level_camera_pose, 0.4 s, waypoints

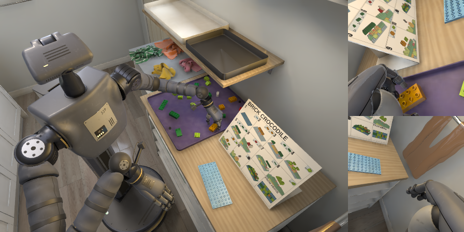R -117 772 298, 0 100 0, 92 0 -40, 96, tips 15 -12 123, 21 106 124, 4 106 125, -13 107 122, -28 104 102. L 168 949 766, 0 100 0, -73 0 68, 34, tips 15 -13 124, 15 -81 125, 6 -44 75, -10 -40 66, -22 -39 60. Base. Camera 976, -5 74 67, 100 7 0
R471693324500600500592500460096t500500500i500500500m500500500r500500500l500500500 L542737442500600500427500568034t500500500i500500500m500500500r500500500l500500500 B500500500

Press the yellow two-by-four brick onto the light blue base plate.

L542741442500600500427500568034m500500499r500500499l501500500
